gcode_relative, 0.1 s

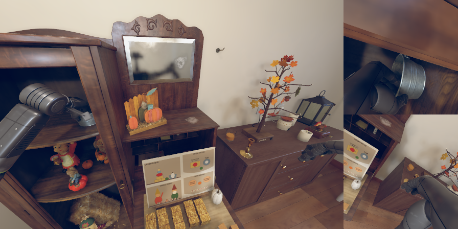R 313 -397 487, 0 0 -100, 99 14 0, 96, tips 15 -12 123, 21 106 124, 4 106 125, -13 107 122, -28 104 102. L 519 463 518, 25 50 -83, -96 7 -25, 0, tips 15 -38 124, 22 -52 126, 4 -52 125, -13 -55 120, -27 -49 109. Base. Camera 82 6 769, 89 6 -45, 7 -100 0

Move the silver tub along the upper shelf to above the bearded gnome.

T1 G91 G1 X0.2 Y-0.3 Z-0.1
T2 M100 (thumb) 0.0 4.5 1.0
T2 M100 (index) 0.4 -3.1 1.0
T2 M100 (middle) 0.0 -2.1 0.5
T2 M100 (ring) 0.0 -1.0 0.4
